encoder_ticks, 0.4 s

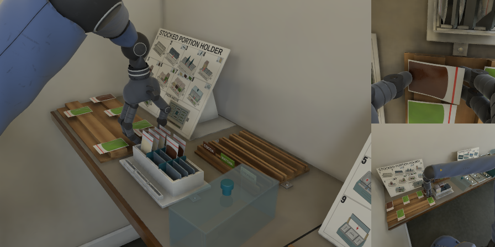R joints 136 14 -118 103 -64 35 -6, 722 35 31, 8 1 -100, -100 -5 -8, 67, tips 0 -45 176, 15 44 178, -15 44 178. Torso joints 279. Base. Camera 343 -853 518, 45 78 -44, 86 -50 -1
3595,2210,705,3217,1319,2445,1979,67,0,-45,176,15,44,178,-15,44,178,279,0,0,2048

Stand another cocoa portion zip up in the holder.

3616,2224,712,3275,1341,2353,2026,52,0,-37,175,15,37,177,-15,37,177,279,0,0,2048
